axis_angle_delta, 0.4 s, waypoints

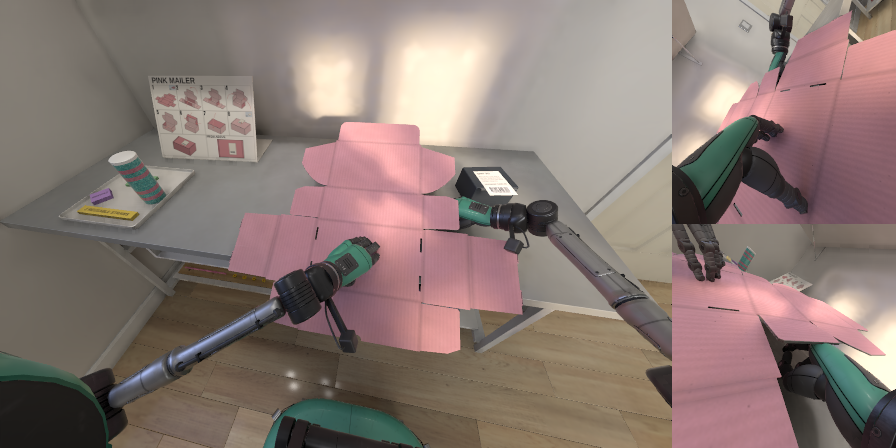R 629 -188 778, 20 39 -90, 43 79 44, 0, tips 33 78 95, 29 110 121, 5 40 64, -9 37 59, -22 38 54. L 441 29 797, 47 3 -88, -64 70 -32, 96, tips 14 13 123, 21 -106 124, 3 -108 125, -13 -107 122, -28 -104 102. Base. Head 10 38. Camera 151 15 1263, 67 14 -73, 17 -98 -3

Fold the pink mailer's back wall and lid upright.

right position: -0.2 2.7 1.0; rotation: 0.78 -0.34 0.53 9.4; thumb: 0.0 0.0 0.1; index: -0.1 0.0 0.0; middle: 0.0 0.0 0.0; ring: 0.0 0.0 0.0; little: 0.0 0.0 0.0
left position: 0.6 0.3 -0.9; rotation: -0.02 1.00 0.00 14.4; thumb: 0.3 -0.2 0.1; index: 0.0 0.0 0.0; middle: 0.2 0.3 0.0
base: 0.0 0.0 0.0
